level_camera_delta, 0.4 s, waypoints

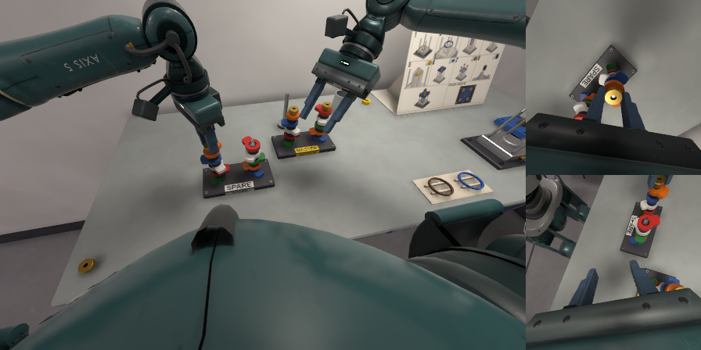R 116 233 322, -44 82 -38, -66 0 75, 54. L -123 281 298, 1 100 0, -65 0 76, 27. Base. Head -11 53. Camera 427, 0 80 60, 100 0 0

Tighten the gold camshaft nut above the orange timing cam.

R500500500500500500500 L499501500500497500511 B500500500 E500499
